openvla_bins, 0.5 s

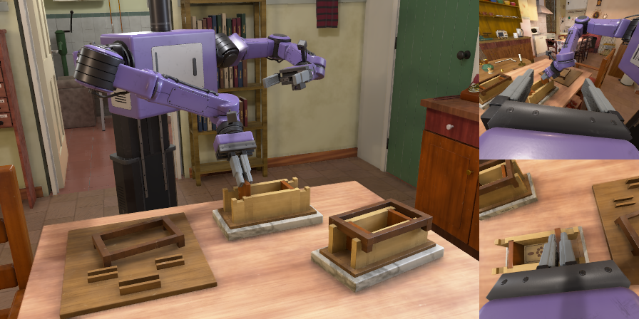R 11 50 1066, 25 88 -41, -94 13 -31, 10. L 123 -234 1304, -58 34 -74, -79 -1 62, 94. Base. Camera 1311, -3 -95 -32

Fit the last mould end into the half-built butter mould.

129 137 131 128 128 128 0 128 128 128 128 128 128 255 128 128 128
